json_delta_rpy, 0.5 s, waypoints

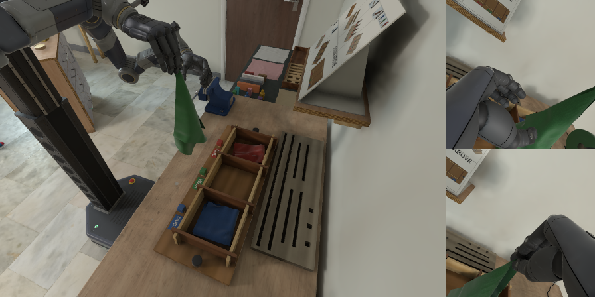R 556 18 450, 45 -7 -89, 88 -10 45, 0, tips 13 43 124, 20 51 126, 3 49 126, -12 47 121, -28 49 109. L 518 170 329, 21 -96 -19, -98 -20 -6, 46, tips 15 -16 125, 21 -77 126, 4 -78 126, -13 -78 122, -28 -80 109. Base. Camera 851 -439 720, -23 64 -74, 94 35 1

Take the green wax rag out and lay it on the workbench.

{"right": {"position": {"x": 7.9, "y": 0.6, "z": 3.2}, "rotation": {"roll": -6.9, "pitch": -5.3, "yaw": -4.8}, "thumb": {"thumb_x": 4.3, "thumb_y": 21.5, "thumb_z": -9.1}, "index": {"index_x": -0.1, "index_y": -12.7, "index_z": -5.5}, "middle": {"middle_x": 1.3, "middle_y": -6.5, "middle_z": -3.3}, "ring": {"ring_x": 0.0, "ring_y": -0.2, "ring_z": -0.1}, "little": {"little_x": 0.1, "little_y": 0.0, "little_z": 0.0}}, "left": {"position": {"x": -11.8, "y": -0.6, "z": -20.7}, "rotation": {"roll": -2.5, "pitch": 0.7, "yaw": 4.1}, "grip": 0.47, "thumb": {"thumb_x": -0.1, "thumb_y": -0.3, "thumb_z": 0.0}, "index": {"index_x": 0.0, "index_y": -0.2, "index_z": 0.0}, "middle": {"middle_x": 0.0, "middle_y": 0.6, "middle_z": 0.0}, "ring": {"ring_x": 0.0, "ring_y": -0.2, "ring_z": 0.0}, "little": {"little_x": 0.0, "little_y": 0.5, "little_z": 0.0}}}
